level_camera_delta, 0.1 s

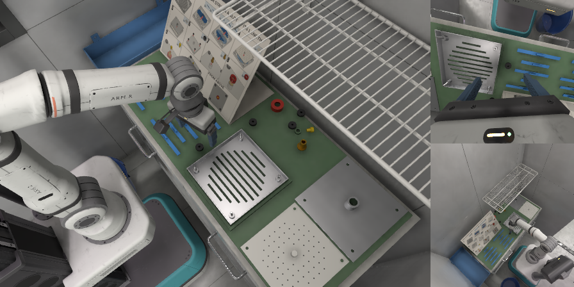R -109 712 398, 0 100 0, -80 0 60, 95. Base. Camera 868, -8 89 45, 100 9 0

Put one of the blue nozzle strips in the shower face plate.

R501525547500454500465 B500500500
